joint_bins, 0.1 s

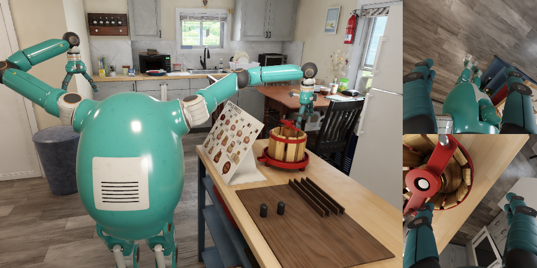R joints 109 60 96 71 85 94 111, 232 -759 227, 13 -11 -99, 76 -62 17, 126, tips 0 -77 145, 12 74 147, -12 74 147. L joints 124 99 -73 115 -55 110 0, 323 322 339, 0 0 -100, 64 -77 0, 126, tips 0 75 145, 12 -74 147, -12 -74 147. Torso joints 466. Base. Camera -942 -246 605, 93 -2 -36, -2 -100 1

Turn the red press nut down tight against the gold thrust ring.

128 128 128 128 128 128 128 255 128 129 128 128 128 128 128 128 128 128 128 128 128 128 128 128 255 128 128 128 128 128 128 128 128 128 128 128 128 128
